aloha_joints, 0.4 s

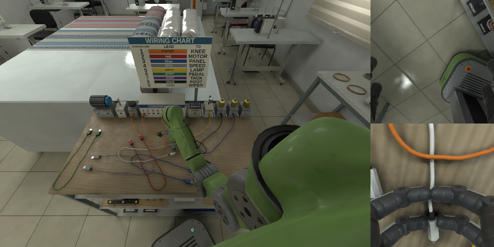R joints 2 9 21 84 119 149 132, 514 -215 -3, 0 0 -100, 96 -26 0, 0, tips 19 -8 130, 18 5 130, -18 11 129, -18 -12 129. L joints 54 -20 59 73 60 -148 118, 299 500 26, 0 0 -100, 38 -93 0, 126, tips 18 74 147, 18 -74 147, -18 -74 147, -18 74 147. Torso joints 722. Base. Head -30 50. Camera 100 -38 715, 56 -32 -76, -50 -87 0
[0.944, -0.351, 1.038, 1.281, 1.049, -2.585, 2.066, 1.00, 0.018, 0.074, 0.147, 0.018, -0.074, 0.147, -0.018, -0.074, 0.147, -0.018, 0.074, 0.147, 0.043, 0.149, 0.363, 1.461, 2.076, 2.604, 2.298, 0.00, 0.019, -0.008, 0.130, 0.018, 0.005, 0.130, -0.018, 0.011, 0.129, -0.018, -0.012, 0.129, 0.722, 0.000, 0.000, 0.000, -0.524, 0.868]

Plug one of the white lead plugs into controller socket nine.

[0.944, -0.352, 1.038, 1.281, 1.049, -2.585, 2.066, 1.00, 0.018, 0.074, 0.147, 0.018, -0.074, 0.147, -0.018, -0.074, 0.147, -0.018, 0.074, 0.147, 0.045, 0.134, 0.423, 1.448, 2.017, 2.668, 2.213, 0.00, 0.019, 0.009, 0.118, 0.018, -0.019, 0.110, -0.018, -0.011, 0.113, -0.018, 0.012, 0.113, 0.722, 0.000, 0.000, 0.000, -0.523, 0.868]
